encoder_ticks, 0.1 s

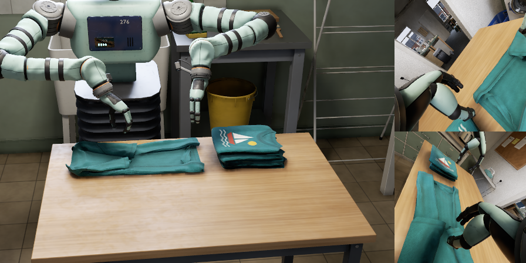R joints 75 44 -72 118 71 -71 65, 430 8 110, 0 0 -100, 64 77 0, 36, tips 13 16 104, 18 64 105, 3 65 105. L joints 63 81 -57 127 78 -74 80, 475 241 161, -1 0 -100, -98 18 1, 48, tips 12 -9 104, 18 -69 105, 3 -70 105. Torso joints 239. Base. Camera 2079 33 941, -88 12 -46, 12 99 2
2903,2545,1231,3386,2854,1235,2788,36,13,16,104,18,64,105,3,65,105,2766,2975,1397,3494,2931,1204,2957,48,12,-9,104,18,-69,105,3,-70,105,239,0,0,2048

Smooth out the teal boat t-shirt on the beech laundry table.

2898,2525,1224,3352,2860,1274,2708,32,13,18,104,18,63,106,3,63,105,2766,2975,1397,3494,2931,1204,2957,48,12,-9,104,18,-70,105,3,-70,105,239,0,0,2048
